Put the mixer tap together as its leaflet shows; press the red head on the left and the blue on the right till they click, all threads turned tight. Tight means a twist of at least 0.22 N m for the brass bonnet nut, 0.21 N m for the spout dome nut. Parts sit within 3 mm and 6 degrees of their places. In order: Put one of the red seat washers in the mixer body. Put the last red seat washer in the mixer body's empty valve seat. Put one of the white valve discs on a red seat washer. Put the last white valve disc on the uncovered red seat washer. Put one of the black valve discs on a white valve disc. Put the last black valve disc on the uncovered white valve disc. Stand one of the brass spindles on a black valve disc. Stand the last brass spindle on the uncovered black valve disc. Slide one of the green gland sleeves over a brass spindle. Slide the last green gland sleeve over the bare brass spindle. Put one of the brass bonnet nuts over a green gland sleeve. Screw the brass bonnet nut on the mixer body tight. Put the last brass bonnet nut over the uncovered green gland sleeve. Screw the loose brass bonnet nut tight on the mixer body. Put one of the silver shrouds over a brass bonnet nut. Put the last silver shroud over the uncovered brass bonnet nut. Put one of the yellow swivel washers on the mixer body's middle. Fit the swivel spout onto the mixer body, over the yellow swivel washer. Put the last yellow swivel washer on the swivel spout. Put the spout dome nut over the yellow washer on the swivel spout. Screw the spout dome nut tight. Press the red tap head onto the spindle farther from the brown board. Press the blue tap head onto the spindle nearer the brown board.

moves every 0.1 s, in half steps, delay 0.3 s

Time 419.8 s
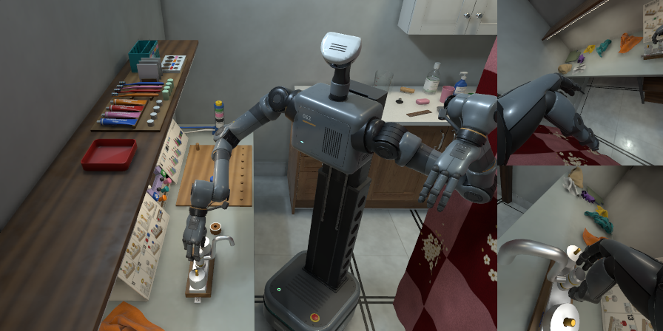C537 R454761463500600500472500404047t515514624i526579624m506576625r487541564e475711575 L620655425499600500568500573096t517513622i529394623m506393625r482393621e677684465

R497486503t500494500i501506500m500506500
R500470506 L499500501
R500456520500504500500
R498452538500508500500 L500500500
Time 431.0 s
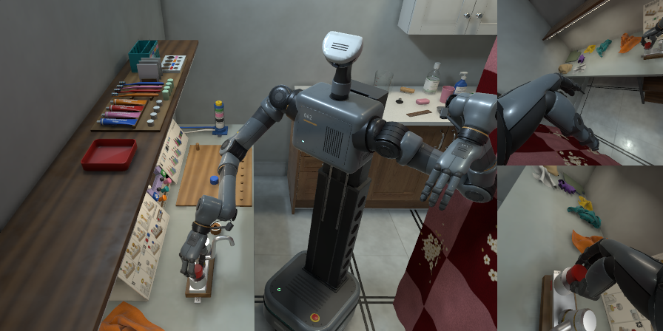C537 R454762445499600496448496415031t517524623i526573625m506571624r486543556e482715556 L621654426499600500568501573096t517513622i529394623m506393625r482393621e677684466

R499528501
hold
hold
R499520501
R499514501
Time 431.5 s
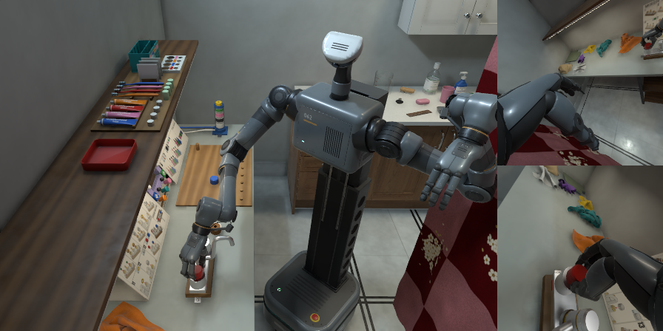C537 R454763445499600496448496415032t517523623i526573624m506571623r486543556e482716555 L621654426499600500568501573096t517513622i529394623m506393625r482393621e677684466

R497508500
R499500501
R499496501
R499494499
hold
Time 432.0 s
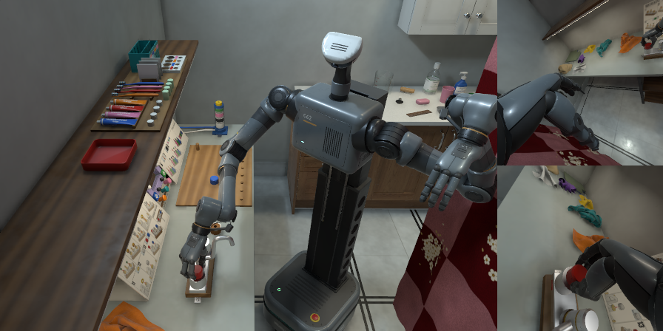C537 R454763445499600497448497415032t517524623i526573624m506571624r486543556e482716556 L621655426499600500568501573096t517513622i529394623m506393625r482393621e677684466

R500494500
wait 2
Rt502525492i499487497m500488496
Rt500501500i500500501m500499500
Rt500499500i500501500m500501500
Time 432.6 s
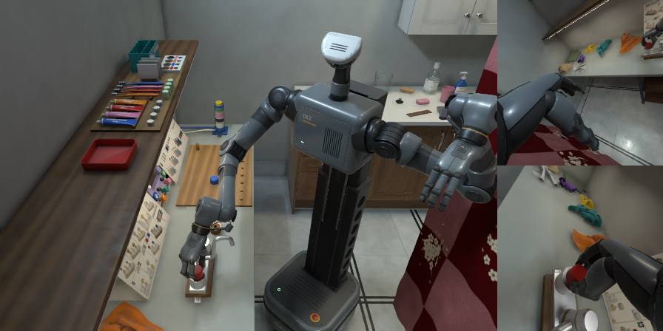C537 R454763445500600498448498415032t517523623i526573624m506571624r486543556e482716556 L620655425499600500568500573096t517513622i529394623m506393625r482393621e677684466

Rt500499500i500501500m500501500
Rt500499499i500502499m500502499
Rt500499500i500503500m500502500
Rt500491500i501508500m500509500r500498504
Rt500489500i501508500m500510500r500497506
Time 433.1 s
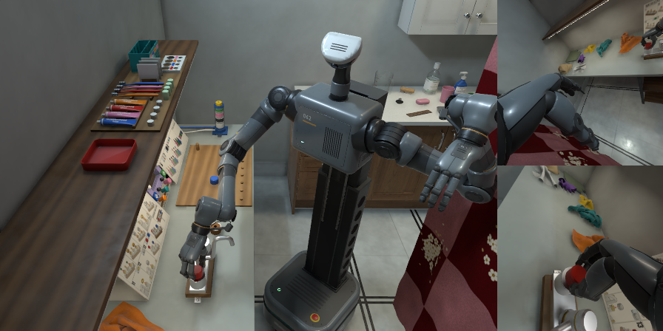C537 R454762445499600498448498415037t517520623i526575625m506573624r486543556e482716556 L621655425499600500568501573096t517513622i529394623m506393625r482393621e677684466

Rt500493500i500505500m500507500r500497507
Ri500501500m500501500r500499506
R499500501i500499500r500500504
Rt500501500
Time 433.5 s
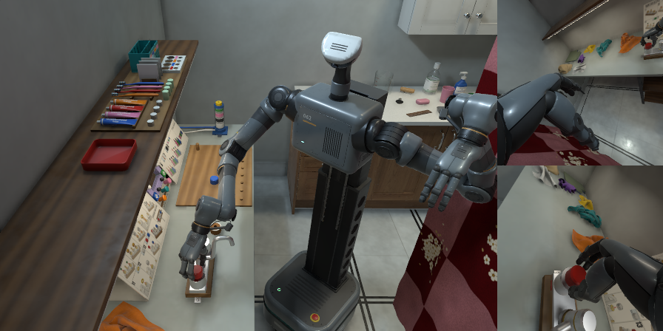C537 R454762445499600497448497415054t517512623i527583625m506582624r487541561e481715556 L621655425499600500568501573096t517513622i529394623m506393625r482393621e677684466

Rr500500501
Rr500500501
hold
R500498500
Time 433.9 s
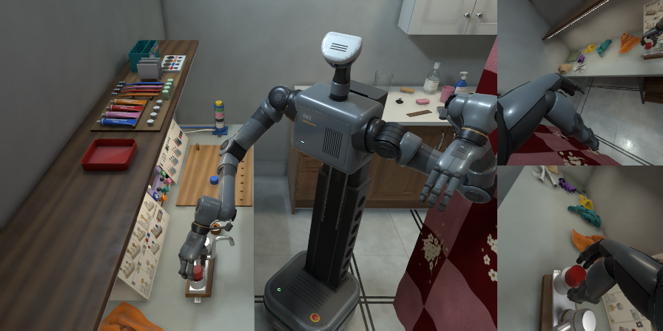C537 R453762445499600498448498415054t517511623i527582625m506582624r487540566e481715556 L621655425499600500568501573096t517513622i529394623m506393625r482393621e677684466

R500490500i500499500
R500476500
R500458508500502500500
R500438523500504500500
R499438548501506499500
R499454579501512499500
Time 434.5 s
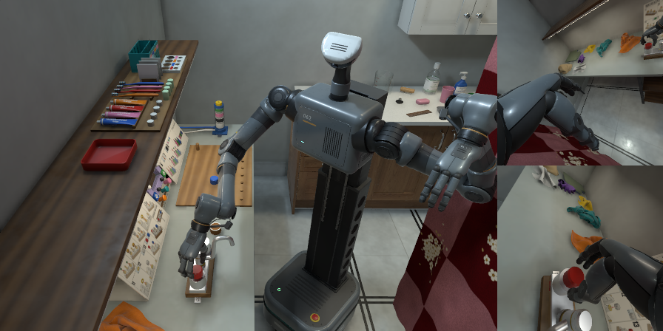C537 R453757445499600498447498415054t517511623i527582625m506582624r487540567e480715556 L621655425499600500568501573096t517513622i529394623m506393625r482393621e677684466

R496474602501516499500
R491488609500516500500
R490500610500516500500e506502598
R489508609501518499500
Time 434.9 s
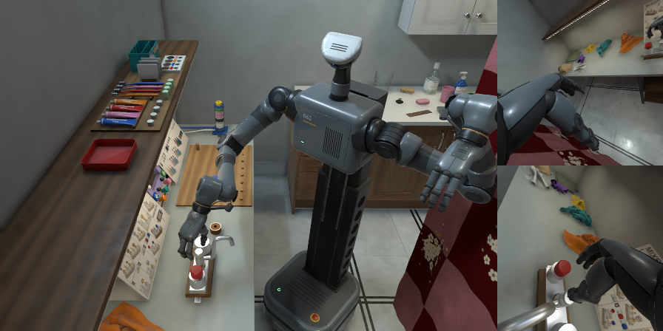C537 R453747460499600498441498420054t517511623i527582625m506582624r487540567e478715570 L621655425499600500568500573096t517513622i529394623m506393625r482393621e677684466

R489514609501518499500
R487516607501518499500
R487518607501518499500
R487520607501518499500
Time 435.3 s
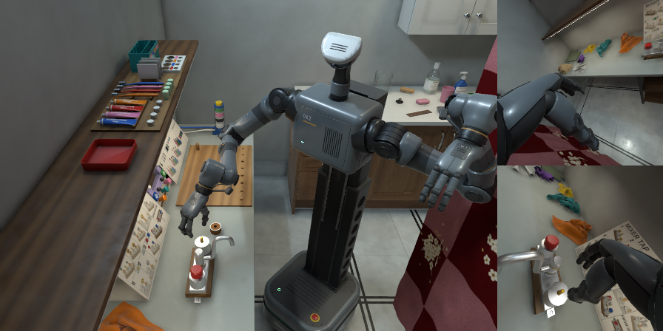C537 R451747481499600498432498427054t517511623i527582625m506582624r487540567e480716586 L621655425499600500568500573096t517513622i529394623m506393625r482393621e677684466

R487524607503518500500
R489524606503516500500
R489526606501516499500
R490526605501518499500e551468576
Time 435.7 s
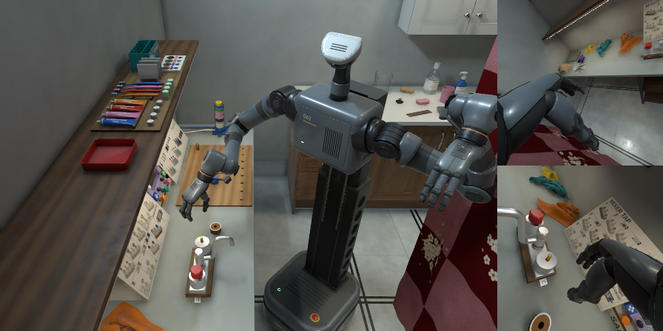C537 R448751507499600498422498438054t517511623i527582625m506582624r487540567e489713611 L621655425499600500568501573096t517513622i529394623m506393625r482393621e677684466

R493526605503518500500
R496528605503516500500
R499528605500516500500
R499528605500516500500
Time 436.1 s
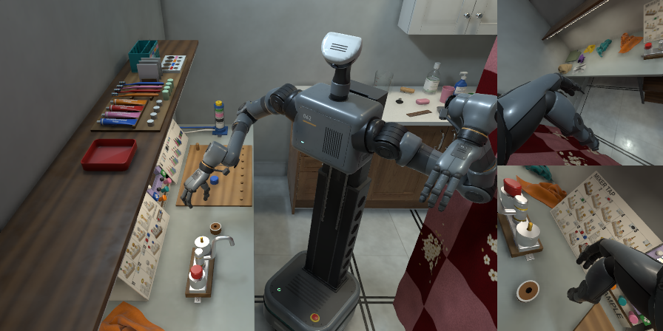C537 R446757530500600499415499448054t517511623i527582625m506582624r487540567e501706627 L621655425499600500568501573096t517513622i529394623m506393625r482393621e677684466

R503528606503516500500
R507530605503514500500
R511530603500514500500
R514530603500514500500e573470526
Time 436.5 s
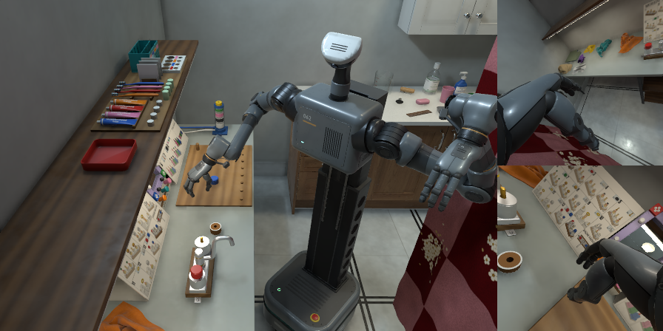C537 R445763553500600499409500458054t517511623i527582625m506582624r487540567e516700639 L621655425499600500568501573096t517513622i529394623m506393625r482393621e677684466

R518528602503514500500e569468522
R526528601503514500500e571470515
R527526594500512500500
R529522581500510500500
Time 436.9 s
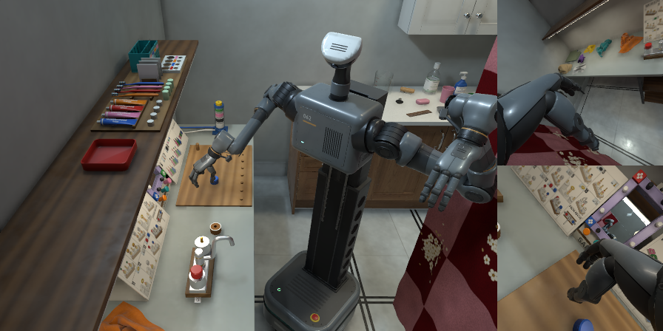C537 R448769575500600500405500468054t517511623i527582625m506582624r487540567e532694645 L621655425499600500568501573096t517513622i529394623m506393625r482393621e677684466

R526518561500508500500
R521514541
R511508523
hold
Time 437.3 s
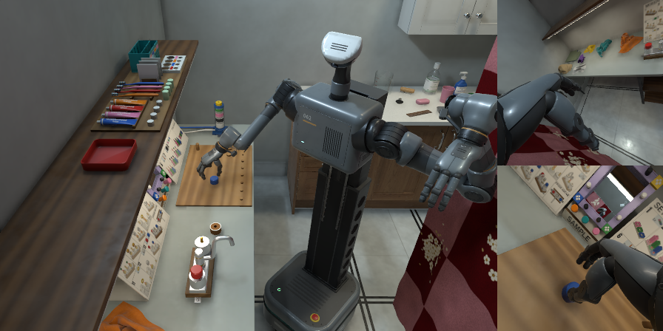C537 R454773592500600500403500475054t517511623i527582625m506582624r487540567e543690646 L621655426499600500568501573096t517513622i529394623m506393625r482393621e677684466

R501502501
hold
R500500500
hold
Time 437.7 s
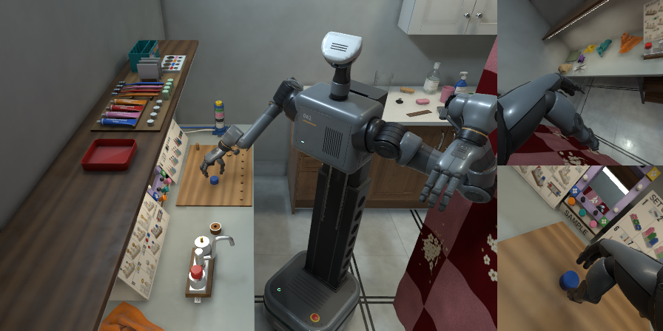C537 R456775596500600500403500476054t517511623i527582625m506582624r487540567e547688646 L621655425499600500568501573096t517513622i529394623m506393625r482393621e677684466

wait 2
R500506500
R500514500
R500522500
R500528500t500503500i500497500m500498500
